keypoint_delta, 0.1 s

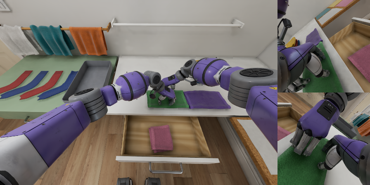R 176 533 424, -3 100 -1, -100 -3 1, 44, tips 15 17 124, 21 76 125, 4 76 125, -12 77 121. L 165 532 336, 0 100 -1, -100 0 0, 44, tips 15 -17 124, 21 -76 126, 4 -77 125, -13 -77 121. Base. Head 0 52. Camera 1356, 0 78 62, 100 0 0

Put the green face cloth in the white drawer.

R500506500505499500496499500t500500500i500500500m500500500r500500500 L500505500495500500504500500t500500500i500500500m500500500r500500500 E500500
